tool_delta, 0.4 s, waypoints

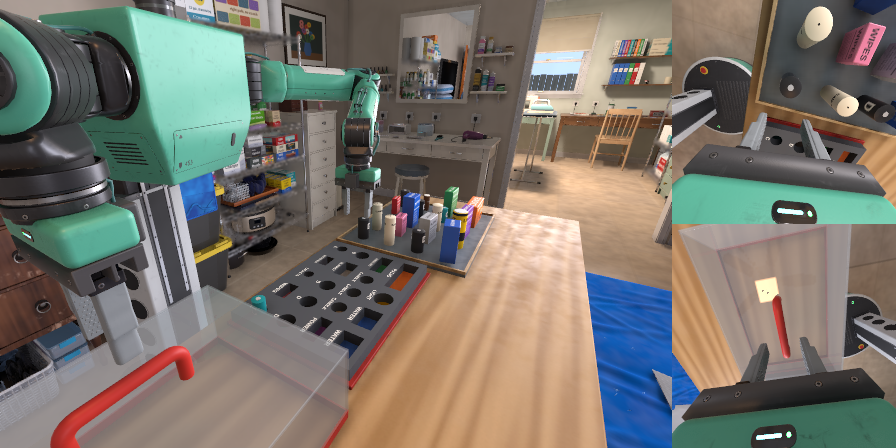R -203 199 226, 1 100 0, -85 0 53, 46. L 54 313 825, 0 100 0, 89 0 -46, 50. Camera 608, 0 39 92, 100 1 0

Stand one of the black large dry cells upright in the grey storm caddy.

R500500500500500500500 L545504509500501499500
